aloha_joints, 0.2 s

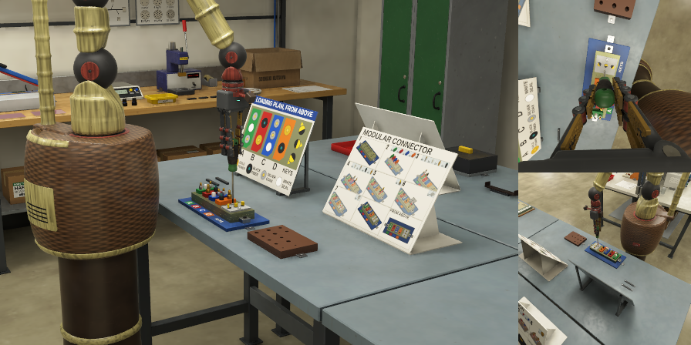R joints 49 -1 38 113 0 30 -137, 302 -307 226, 0 0 -100, -100 2 0, 31. Torso joints 403. Base. Camera -1179 -1857 725, 69 67 -26, 70 -72 0
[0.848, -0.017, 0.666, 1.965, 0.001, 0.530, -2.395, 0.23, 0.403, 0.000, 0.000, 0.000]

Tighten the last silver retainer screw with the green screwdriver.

[0.848, -0.012, 0.672, 1.964, -0.001, 0.519, -2.394, 0.00, 0.403, 0.000, 0.000, 0.000]
